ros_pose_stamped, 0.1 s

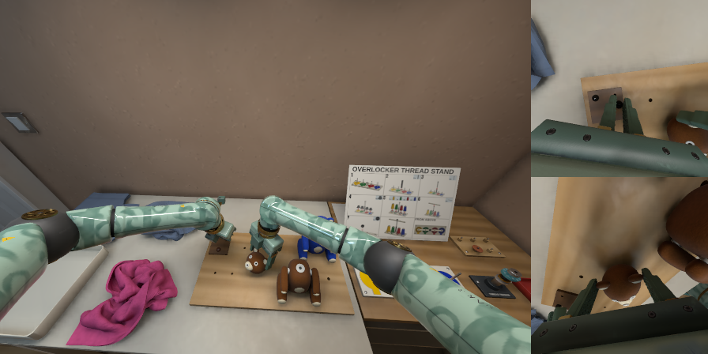R 453 35 66, -17 18 -97, -74 -67 0, 76. L 522 172 70, 28 -8 -96, -34 -94 -2, 12. Base. Camera 142 4 657, 79 4 -62, 5 -100 0
right_pose: {position: {x: 0.4529, y: 0.0349, z: 0.0662}, orientation: {x: -0.906, y: 0.404, z: 0.114, w: 0.049}}
right_gripper: {position: 0.0757}
left_pose: {position: {x: 0.5223, y: 0.1721, z: 0.0696}, orientation: {x: 0.973, y: -0.174, z: 0.148, w: 0.016}}
left_gripper: {position: 0.0125}
base: {forward: 0.0000, left: 0.0000, turn_left: 0.000}

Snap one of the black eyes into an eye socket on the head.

right_pose: {position: {x: 0.4522, y: 0.0351, z: 0.0650}, orientation: {x: -0.907, y: 0.403, z: 0.113, w: 0.048}}
right_gripper: {position: 0.0736}
left_pose: {position: {x: 0.4905, y: 0.1559, z: 0.0877}, orientation: {x: 0.957, y: -0.219, z: 0.191, w: 0.004}}
left_gripper: {position: 0.0004}
